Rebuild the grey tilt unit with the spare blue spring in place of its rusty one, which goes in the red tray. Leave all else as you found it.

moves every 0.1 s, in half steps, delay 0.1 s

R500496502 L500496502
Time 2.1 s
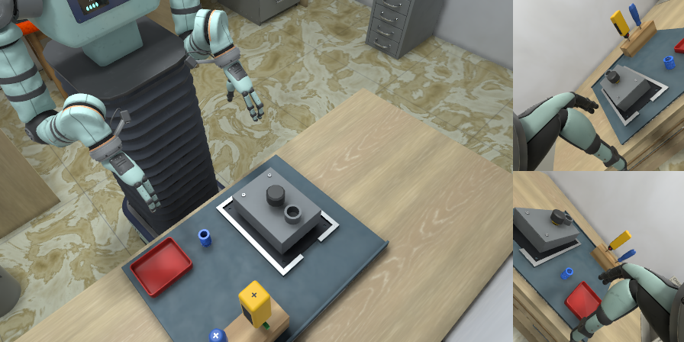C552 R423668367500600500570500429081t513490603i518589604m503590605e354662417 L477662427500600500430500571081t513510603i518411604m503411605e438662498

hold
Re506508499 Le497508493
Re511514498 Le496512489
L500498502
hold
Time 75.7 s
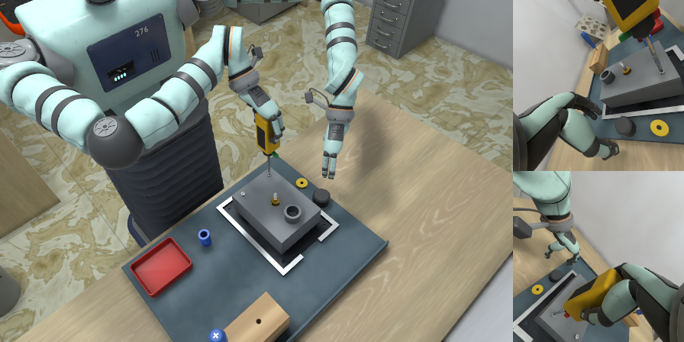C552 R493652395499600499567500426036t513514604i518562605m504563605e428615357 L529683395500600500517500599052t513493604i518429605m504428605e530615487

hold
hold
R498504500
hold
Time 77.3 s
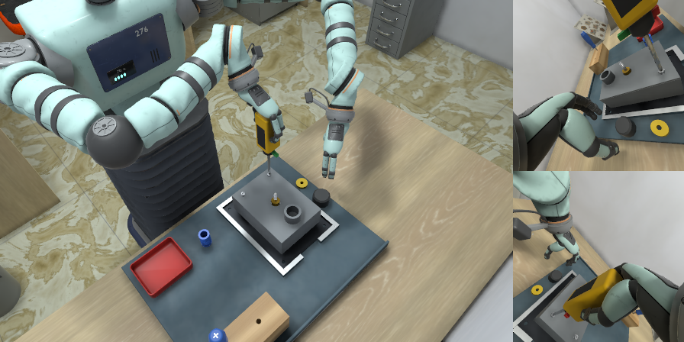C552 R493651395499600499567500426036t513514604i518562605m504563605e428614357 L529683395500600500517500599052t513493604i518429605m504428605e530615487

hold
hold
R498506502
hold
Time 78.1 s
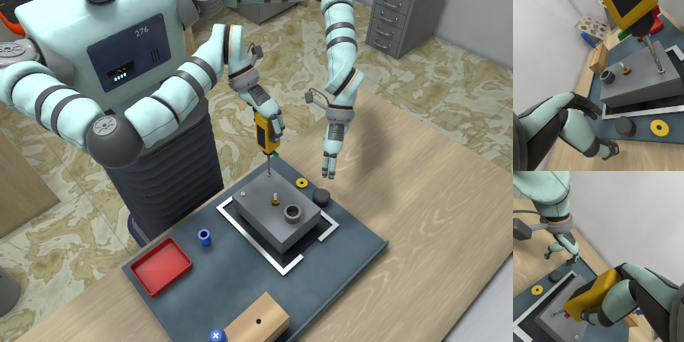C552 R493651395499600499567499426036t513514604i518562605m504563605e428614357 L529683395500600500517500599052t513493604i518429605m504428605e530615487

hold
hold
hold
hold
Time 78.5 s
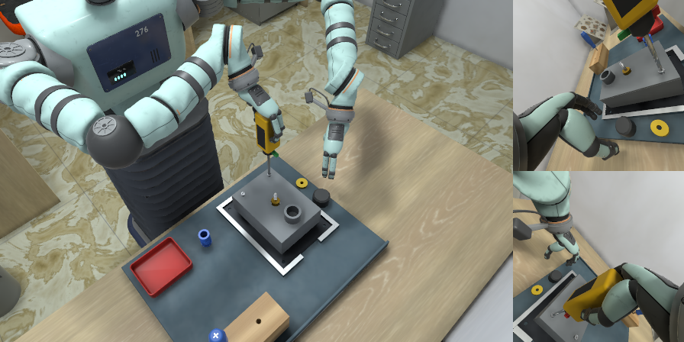C552 R493651395499600499567499426036t513514604i518562605m504563605e428614357 L529683395500600500517500599052t513493604i518429605m504428605e530615487

hold
hold
R496492499
R495478497
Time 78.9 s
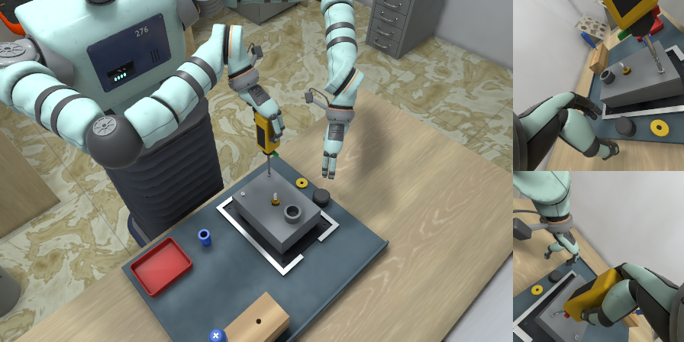C552 R493651395499600499567500426036t513514604i518562605m504563605e428614357 L529683395500600500517500599052t513493604i518429605m504428605e530615487

R487470485
R474470468498500498500
R461472446
R454474429e445504443 L494496499t500502500i500498500m500498500
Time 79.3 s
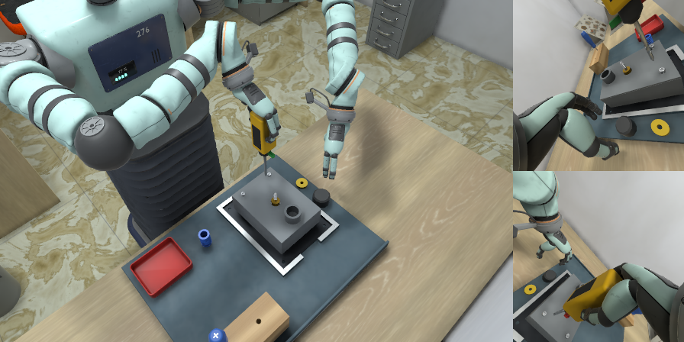C552 R490646390500600498567499426036t513514604i518562605m504563605e425610353 L529683395500600500517500599052t513493604i518429605m504428605e530615487

R461478414500502500500e442520446 L488494489500492500500
R473486406 L482494480500482500500
R488496403 L478494471500474498500
R499500402 L473490463500468498500
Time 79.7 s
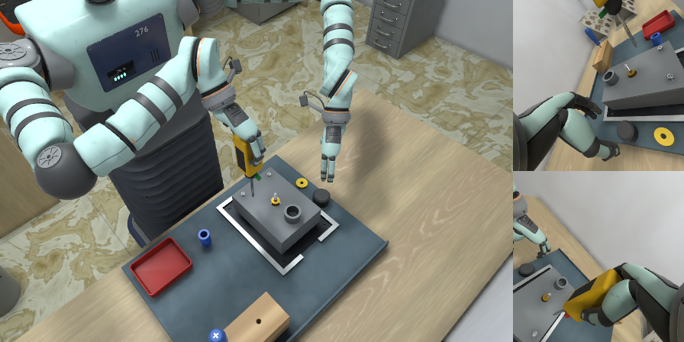C552 R483643370500600499567499426036t513514604i518562605m504563605e413613341 L527682392500600500508500600055t513494604i518427605m503426605e530614485

R501502400 L467488462500466500500
R501502402 L466488460500464502500
R501502402 L468488460500464500500
R501502402 L470488461500466500500
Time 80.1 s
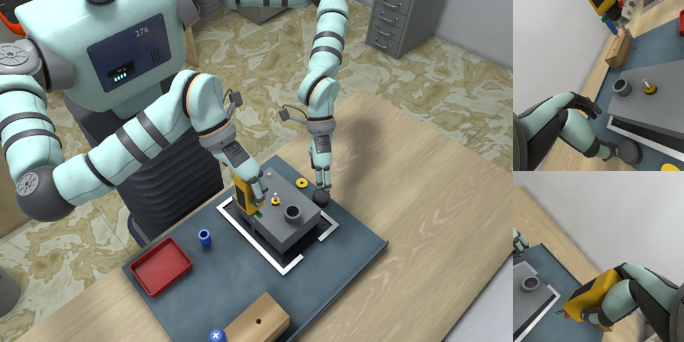C552 R484644348500600499567499426036t513514604i518562605m504563605e403620336 L521680383500600501481499598055t513495604i518427605m503426605e531615477

R503502402 L470488461500464500500
R503500402 L470488461500464500500
R503500402 L468492460498466500500
R502502406498500498500 L467496462498466500500
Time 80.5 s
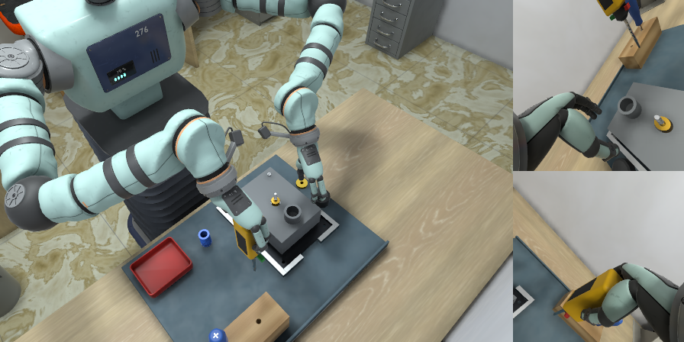C552 R485646326499600499567499426036t513514604i518562605m504563605e398623334 L514678374500600501456499590055t513495604i518427605m503426605e529617465

R501506418 L466502466498470500500
R503510431 L467510472500474500500e480508442
R502512453 L474510480500480500500
R500512473 L482508488500486500500
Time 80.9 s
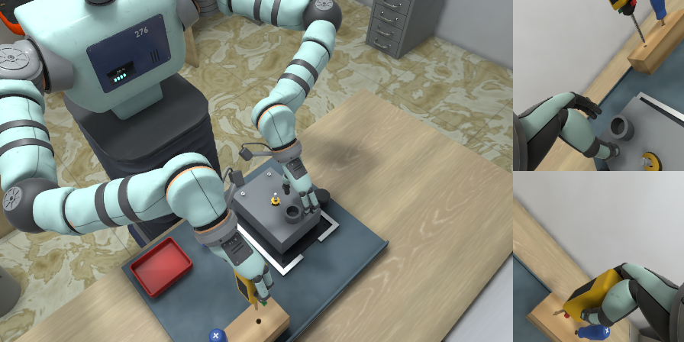C552 R485649308500600499567499426036t513514604i518562605m504563605e397624333 L507680366500600500437500578055t513495604i518427605m503426605e525619452

R500506490 L489504495
R498500498 L494500499500496500500
hold
hold
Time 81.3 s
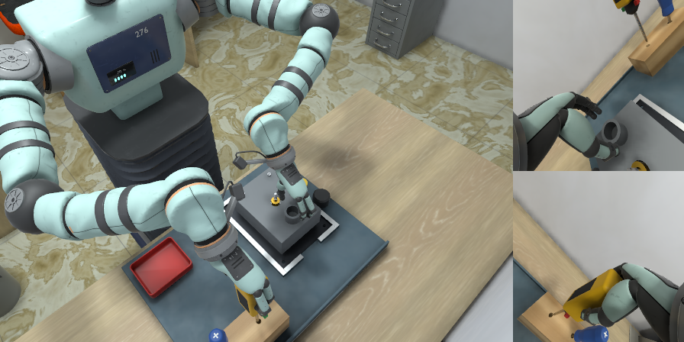C552 R485651305500600498567499426036t513514604i518562605m504563605e397625334 L506682365499600500433499574055t513495604i518427605m503426605e523620448

R500494502
hold
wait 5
L499498504
hold
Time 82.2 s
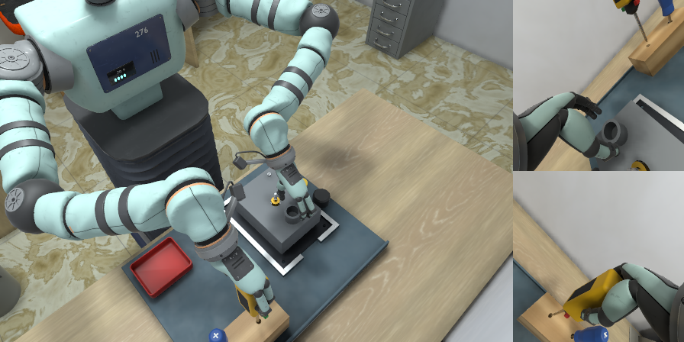C552 R485651305500600498567498426036t513514604i518562605m504563605e397625334 L506682365500600500433499574055t513495604i518427605m503426605e523620448

hold
hold
R499508504 L498514502t500497500i500502500m500501500
R499522506 L496532501498502498500t500492500i500505500m500503500
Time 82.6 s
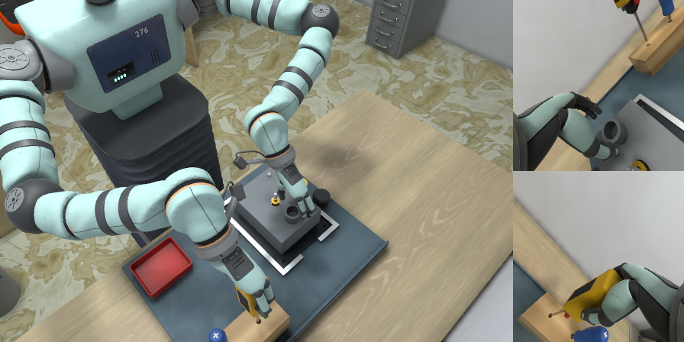C552 R485651305500600498567498426036t513514604i518562605m504563605e397625334 L506682365500600500433499574055t513495604i518427605m503426605e523620448

R499530504 L498536502t500495500i500505500m500505500
R499536504 L498530502t500491500i500509500m500510500
R497546503 L498516502t500489500i500512500m500512500
R499550504t502524494i499485496m500491497 L498502502t500489500i500512500m500512500
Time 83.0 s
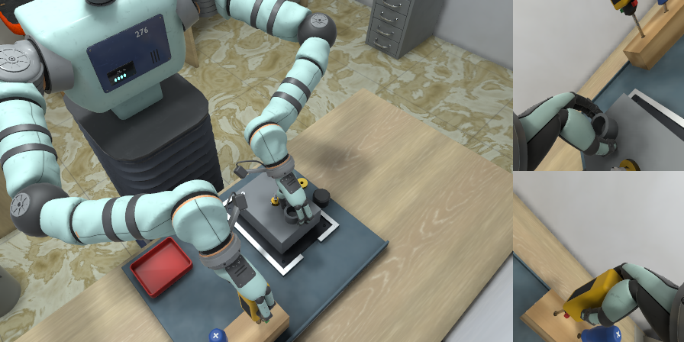C552 R486660305500600498567499426036t513514604i518562605m504563605e397629334 L505690365500600500434500575040t513487604i518434605m504434605e522625448

R498546502t500508499i500495499m500497499 Lt500496500i500502500m500500499
R498534502t500499500i500501500m500501500 Lt501485496i499509497m500502498
R498516502t500499500i500501500m500501500 Lt502473491i499515495m500505497
Rt500499500i500502500m500502500 Lt503471490i499518495m500508498
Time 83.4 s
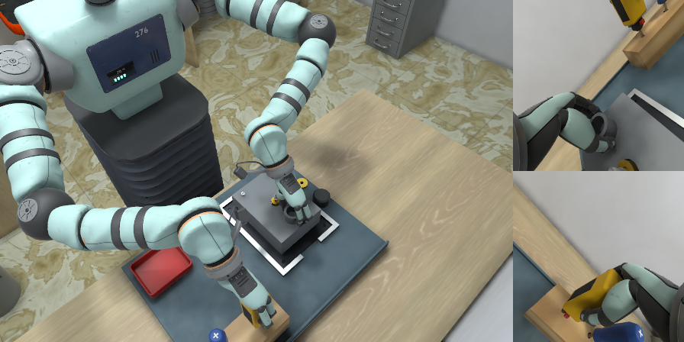C552 R486669305500600498567498426039t513512604i518564605m503564605e396634336 L505690365500600500434500575033t513483605i518438605m503437605e522625448

Rt500498500i500502500m500502500 Lt503470490i499522494m500511498
Rt500494500i500506500m500506500 Lt502472490
Rt500489499i500511500m500511500
Rt500488499i500510500m500510500 Lt502471490m501511497
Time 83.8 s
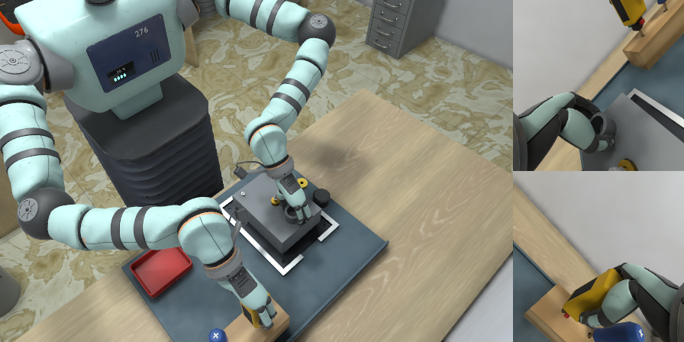C552 R486670305500600498567498426047t513508604i518568605m503568605e396635336 L505690365501600500434501575032t513482604i517438605m503438605e522626448

Rt500490499
hold
hold
Rt500500501 L498492502
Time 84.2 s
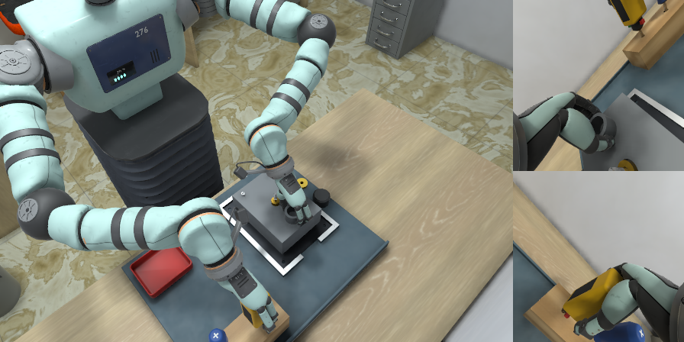C552 R486670305500600498567498426066t513497604i518576605m503576605e396635336 L505690365501600500434501575032t513483604i517438605m503438605e522626448

Rt500501501 L498488502502500502500
Rt501503501 L500486502
Rt501504500 L500486502502500502500
L500484502
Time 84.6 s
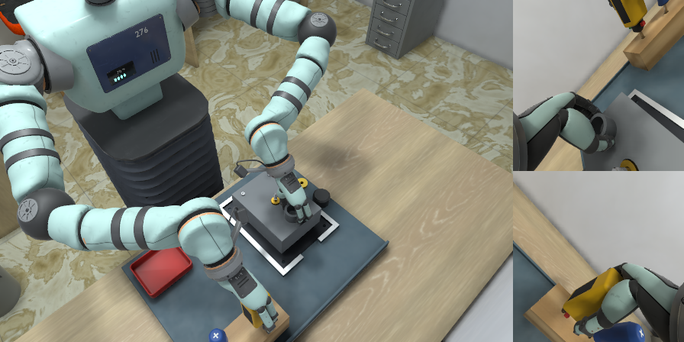C552 R486670305500600498567498426066t513498604i518576605m503576605e396635336 L505689365499600500434499575032t513483604i517438605m503438605e522625448

Rt500503500 L500486502504500501500
Rt500502500 L498490502
Rt500502500 L498492502
hold
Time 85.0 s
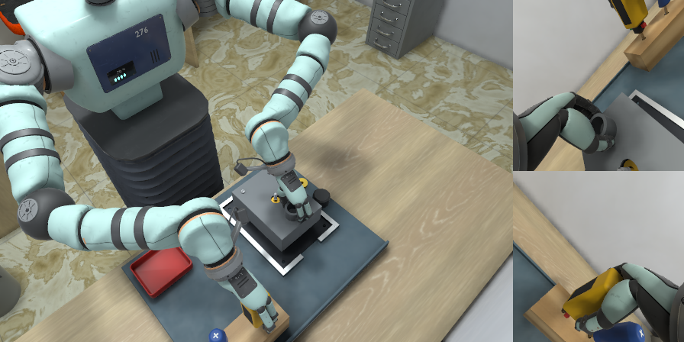C552 R486670305500600498567498426062t513502604i518576605m503576605e396635336 L505687365499600502434498575032t513483604i517438605m503438605e522623447

L498494502500500502500
Rt499501500 L498496502
hold
L500492502
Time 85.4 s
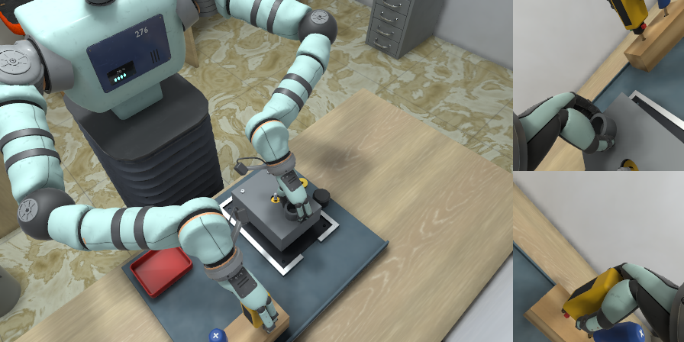C552 R486670305500600498567498426061t513503604i518576605m503576605e396635336 L505687365498600502434498575032t513483604i517438605m503438605e522623448

L500470502
R497492503t500500501 L498446502
R497470503t500499501 L498428502
R498444502t500499500 L501416504
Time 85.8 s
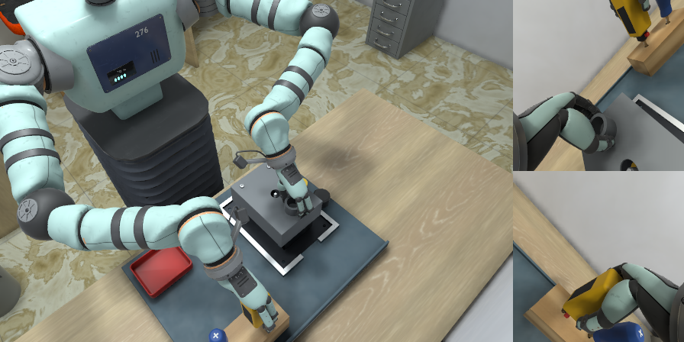C552 R486669305500600498567499426061t512503605i518576605m503576605e396634335 L505679365498600502434498575032t513483605i517438605m503438605e523620448

R500420502 L508416512t501470489i500520494m501510497
R500408508i500497500m500497500 L520424523
R503430535t500506500i500494500m500495500 L539446537
R506464567502500500500t500510500m500495500 L552470550e518478557
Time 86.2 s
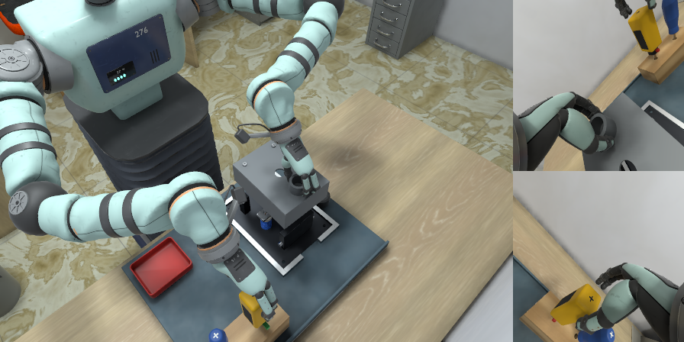C552 R486652306501600498567498426060t512502605i518575605m503575605e397627334 L509663368498600501434498575032t511483604i517439605m503438605e525610452

R510500586t500505500i500495500m500495500 L559488558
R512524595t500504500i500495500m500495500 L563494559
R512534595t501500500i500499500m500499500 L561498556
R510536594t501509500i500495500m500498500 L559496556
